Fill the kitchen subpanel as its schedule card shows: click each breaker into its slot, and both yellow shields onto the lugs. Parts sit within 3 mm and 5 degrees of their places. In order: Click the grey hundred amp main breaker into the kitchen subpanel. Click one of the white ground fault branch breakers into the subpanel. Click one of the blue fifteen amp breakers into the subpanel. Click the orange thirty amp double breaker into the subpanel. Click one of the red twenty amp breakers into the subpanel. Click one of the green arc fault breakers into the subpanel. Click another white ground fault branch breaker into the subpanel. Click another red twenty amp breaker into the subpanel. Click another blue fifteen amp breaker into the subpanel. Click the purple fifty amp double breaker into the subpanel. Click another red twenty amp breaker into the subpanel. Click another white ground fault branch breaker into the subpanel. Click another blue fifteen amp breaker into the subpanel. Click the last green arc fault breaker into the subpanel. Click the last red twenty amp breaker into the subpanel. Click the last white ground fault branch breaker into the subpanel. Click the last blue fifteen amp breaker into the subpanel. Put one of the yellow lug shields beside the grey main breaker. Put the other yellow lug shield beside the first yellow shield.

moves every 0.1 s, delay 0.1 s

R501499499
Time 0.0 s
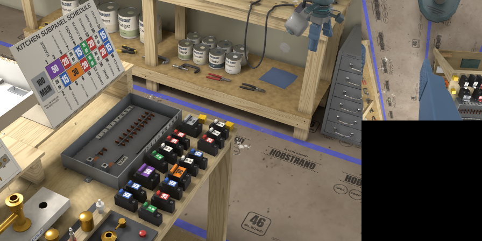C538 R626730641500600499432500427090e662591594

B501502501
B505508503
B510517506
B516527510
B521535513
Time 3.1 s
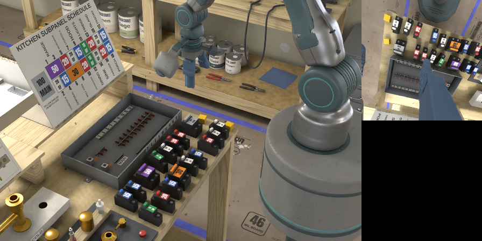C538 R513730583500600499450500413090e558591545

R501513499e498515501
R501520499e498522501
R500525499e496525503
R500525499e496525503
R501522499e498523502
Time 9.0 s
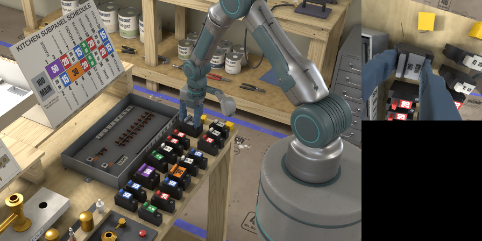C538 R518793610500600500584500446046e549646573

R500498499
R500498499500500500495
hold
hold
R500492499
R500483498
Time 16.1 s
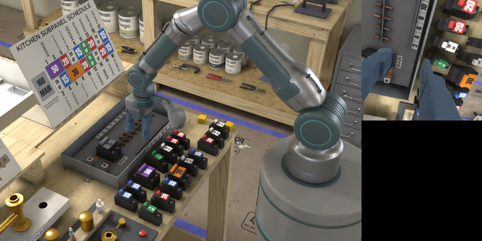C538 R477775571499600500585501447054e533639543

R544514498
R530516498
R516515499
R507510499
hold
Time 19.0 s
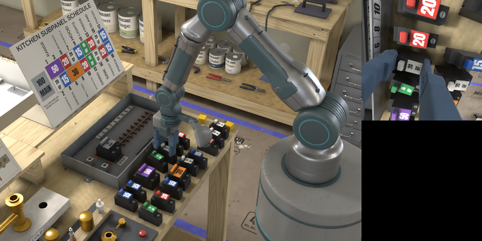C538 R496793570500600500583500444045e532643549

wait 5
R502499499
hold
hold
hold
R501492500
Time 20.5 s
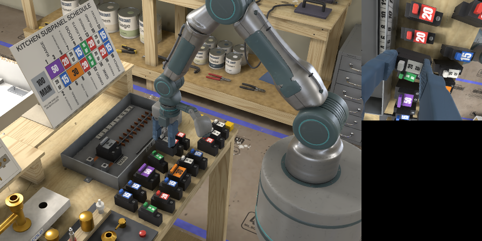C538 R495780570500600500583500444045e538636546

R461479513500497500500
R450492517500496500500
R445503518501497501500
R447508518501497501490
R459516514
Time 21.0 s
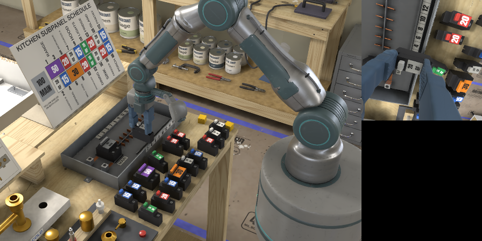C538 R472775578501600500586499448045e533641546

R472522509
R486521504501499502500
R495515501
R501507500
hold
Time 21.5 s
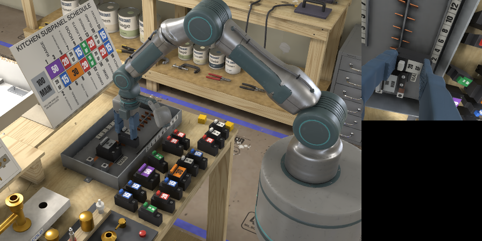C538 R462784582500600500587500450045e524654549

hold
hold
R501501500
R500503500
R500506500
R501507500
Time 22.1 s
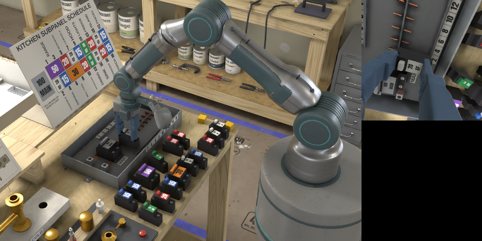C538 R462785582500600500587500450045e523655550

R501509500
R501510500
R501510499
R501511499
R501513500
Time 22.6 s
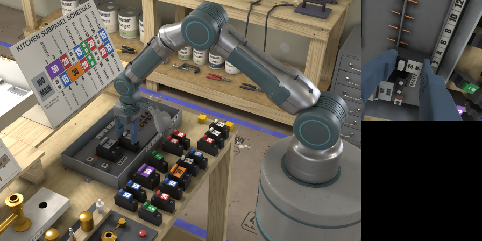C538 R462789582500600500587500450045e522658551

R501515500
hold
R502512500
R502505500
R502498500
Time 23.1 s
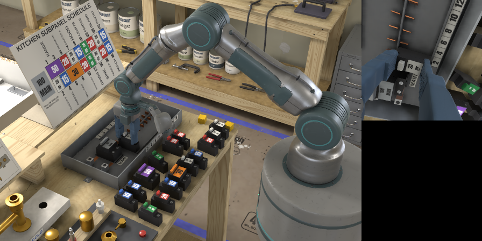C538 R461789582500600500587501450045e521658551

R502496500
hold
hold
R502497499500500500500
hold
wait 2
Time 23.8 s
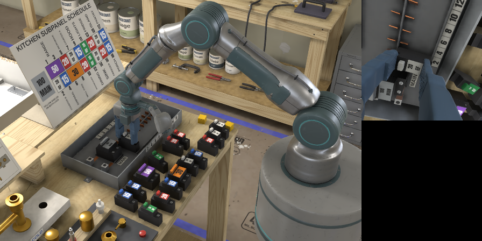C538 R461789582500600500587501450045e522657550

R502498499500500500512
hold
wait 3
R501499500
R501498500
R502496500
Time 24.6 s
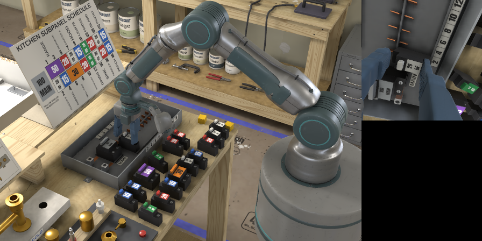C538 R462789582500600500587501450057e522657550

R502493499
R501487499
R501481495
R504476485499501500500
R507477469
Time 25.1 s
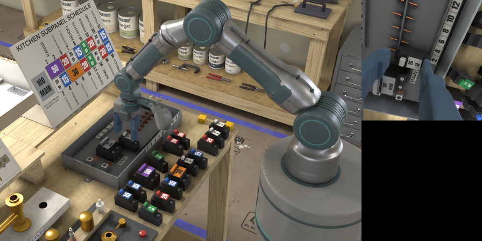C538 R462785581500600500587501450057e524654549

R510485451500501500500
R511494438500501499500
R512499432
R512500432499501500500
R513501434499502500500
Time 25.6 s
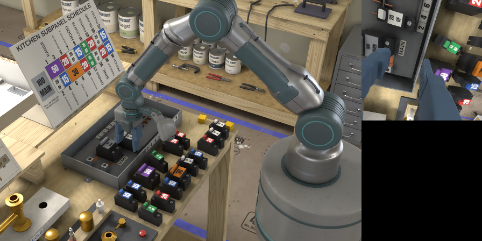C538 R466779557500600500586500448057e526643536

R513502439
R510505449
R508507461
R505509476
R504508488
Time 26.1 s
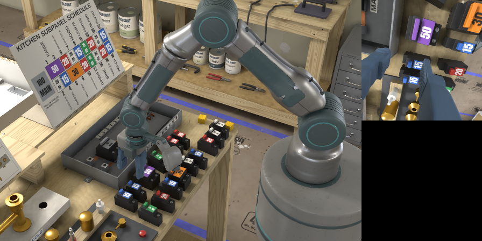C538 R471781529500600500585500447057e526639520

R502504496
hold
hold
hold
hold
hold
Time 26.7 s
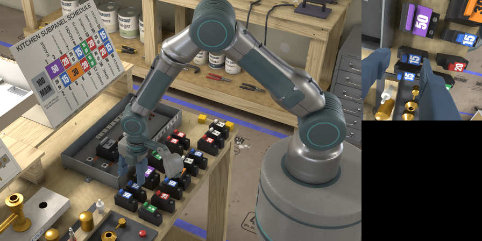C538 R472783525500600500585500447057e525640519

R502499502
hold
hold
R501498500
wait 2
R503503502500498500500
R504509503500495500500
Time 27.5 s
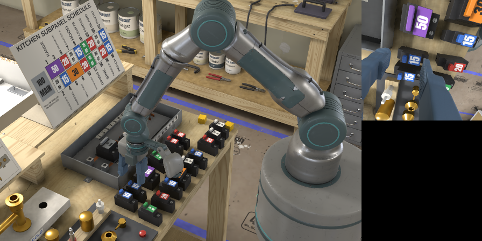C538 R472783526500600500585500447057e525640519

R504516503500495500500
R501519502
R500517501
R499512501
R500506501
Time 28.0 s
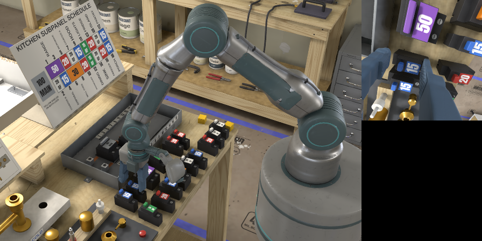C538 R472792527500600500587499452057e521645520

hold
hold
R501498501500500501485
hold
hold
hold
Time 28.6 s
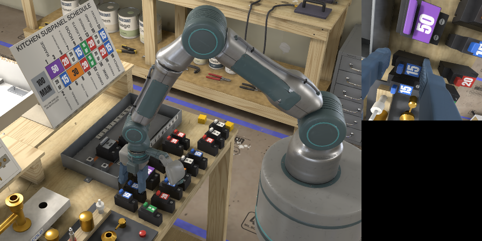C538 R472793527500600500587500451056e520646521

hold
hold
R502492500500500500496
R502484501
R501471505
R501462511
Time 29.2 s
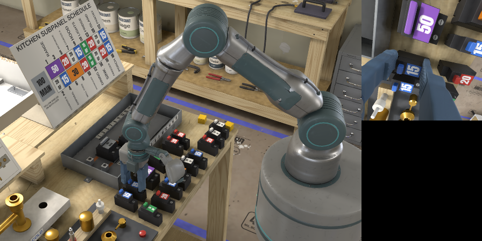C538 R472790527500600500587500451045e521644520

R499455524
R498455537
R497464550
R497475558501501500500
R496486562
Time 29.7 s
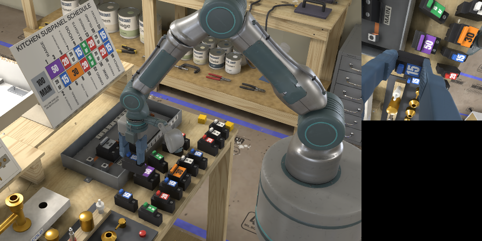C538 R471771541500600499587500452045e532634527

R496492563501501500500
R496497564
R497499563
R497499559
R497501553501501501500
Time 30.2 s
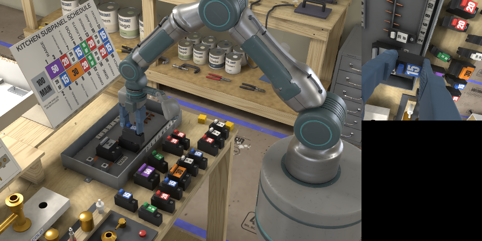C538 R468767576500600499587499451045e532641546

R498512540
R498524526501501500490
R498532511
R498532501
R499525496
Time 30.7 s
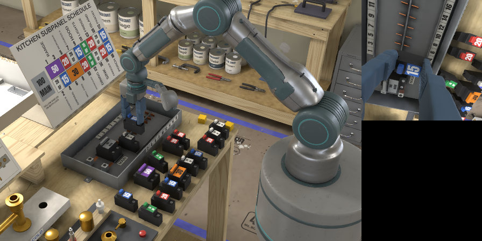C538 R467778591501600499586499449045e528652554

R500516496
R500507497
hold
hold
hold
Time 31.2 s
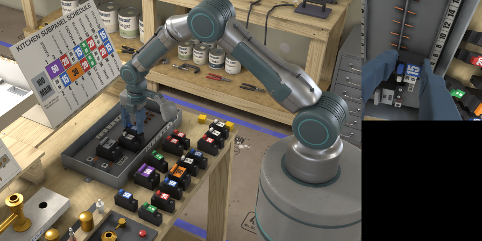C538 R466784590500600500586500449045e526654554

hold
hold
R501498499
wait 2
R499500496
R498502494501499501500
R498505495
R500507498
R501509500
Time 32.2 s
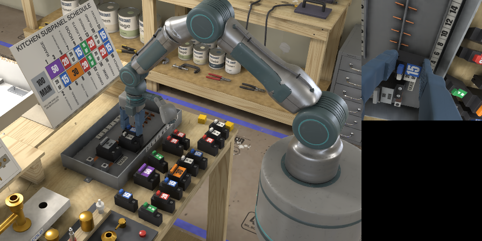C538 R466785589499600501587501450045e525654554

R501510500
R501511499
R501510499500500500500
R501512499
R501514499
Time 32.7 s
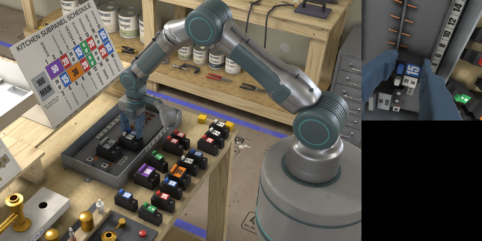C538 R466789589499600500587500450045e524657555

hold
R501511499
R501504498
R501497498
R501496498
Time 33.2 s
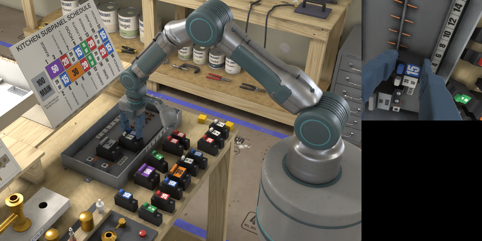C538 R465789589499600500587501450045e524658555

hold
hold
R502497498500500500500
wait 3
R502498498500500500512
hold
hold
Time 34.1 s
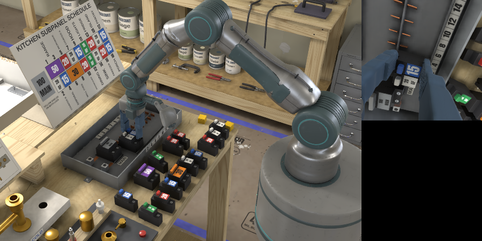C538 R466789589499600500587501450045e524656554

R501498499
hold
hold
R501498500
R501495499
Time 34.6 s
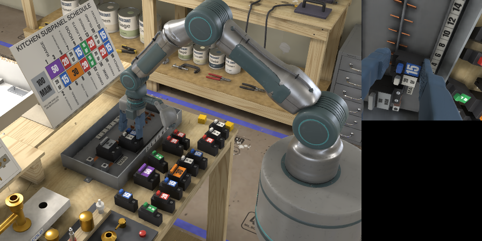C538 R466789589499600500587501450057e524657554

R502492498
R501487498
R503483497
R507478493500500499500
R515479484
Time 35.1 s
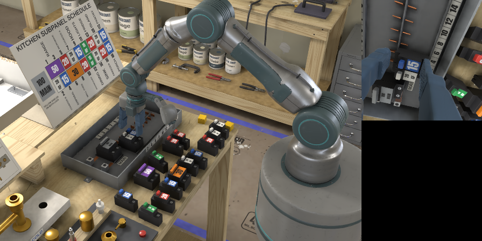C538 R466784588499600500587501450057e526653553

R525485470500499500500
R534493460
R540497453500498500500
R543499451
R543499450499498499500
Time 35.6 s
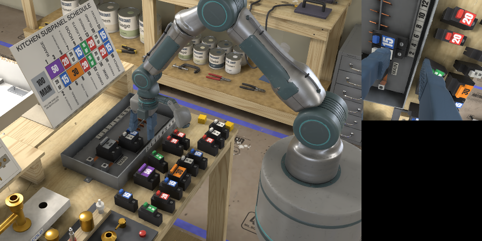C538 R481778570499600501588501452057e535637542

R543500451
R541502453499499499500
R538504457
R531506464499499500500
R524507474
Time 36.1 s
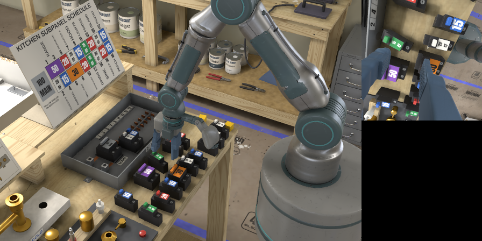C538 R501780547499600501588501453057e540629532

R515508484499499499500
R508507491
R503504496
R502501499500500500500
hold
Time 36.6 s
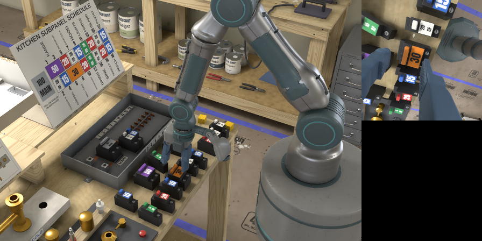C538 R507783541500600500589500454057e538630530

hold
R503505501
R504511502500501500500
R503518502
R501519501
